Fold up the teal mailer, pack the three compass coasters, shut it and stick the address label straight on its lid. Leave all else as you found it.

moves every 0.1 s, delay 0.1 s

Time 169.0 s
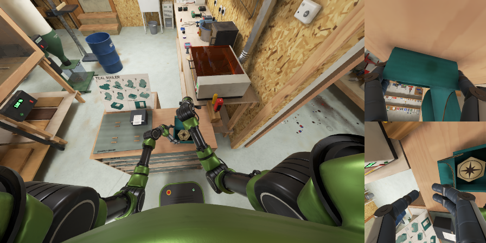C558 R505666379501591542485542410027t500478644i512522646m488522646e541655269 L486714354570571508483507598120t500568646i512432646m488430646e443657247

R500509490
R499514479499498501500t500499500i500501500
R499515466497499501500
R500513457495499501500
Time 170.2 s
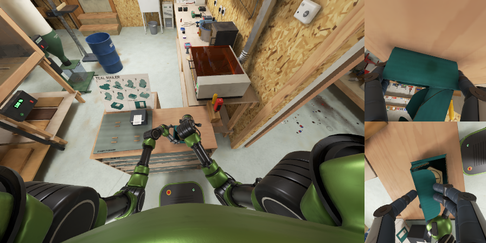C558 R505683351500598521486521403031t500475646i512524646m488523646e550657254 L486714354571571508483507598120t500567646i512432646m488430646e442657248

R501534481517500500500i500499500m500501500
R501530484521500500500i500499500m500501500
R500526489519499500500
R499522493515499500500
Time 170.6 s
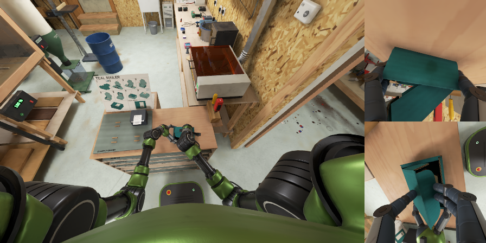C558 R505694345500593536486536408033t500475646i512524646m488525646e557657245 L486714354570571508483507598120t500567646i512432646m488430646e442657248

R499518495511499500500
R499514496508500500500
R500511497503500500500m500498500
R500509498498500500500
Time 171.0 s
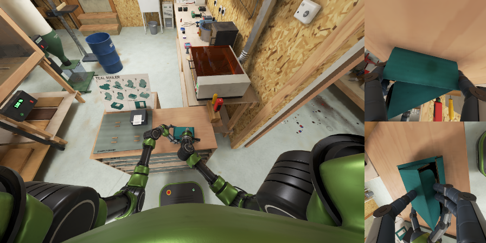C558 R505700344500588547486547413033t500475645i512524646m488526647e563656240 L486714354570571508483507598120t500567646i512432646m488430646e442657248

R500507499493500500500m500497500
R499505500492500500500m500496500
R499502500494500501500m500495500
R500500499492500501500
